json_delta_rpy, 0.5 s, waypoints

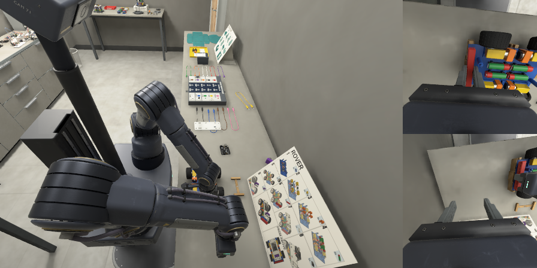R 359 -271 191, 0 0 -100, 2 100 0, 66. L 332 -78 62, 0 0 -100, 0 100 0, 14. Base. Camera 263 -437 853, 7 70 -71, 100 -5 4

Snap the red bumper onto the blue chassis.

{"right": {"position": {"x": 0.0, "y": 0.1, "z": 0.0}}, "left": {"position": {"x": -0.2, "y": 0.2, "z": -6.8}, "grip": 0.00}, "base": {"forward": 0.2, "left": 0.0, "turn_left": 0.0}}
